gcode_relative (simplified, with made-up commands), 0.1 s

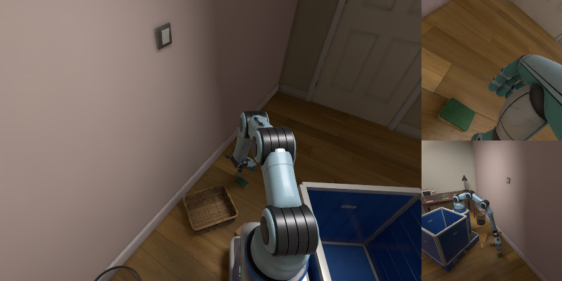R 267 -714 189, -1 1 -100, -60 -80 0, 78, tips 18 8 148, 25 103 150, 5 104 149, -15 104 145, -32 103 131. Camera 450 309 1460, 3 -72 -70, -100 -6 1

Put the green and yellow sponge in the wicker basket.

G91 G1 X-1.8 Y-4.5 Z-9.1 A0.0 B0.0 C0.0 S78.2
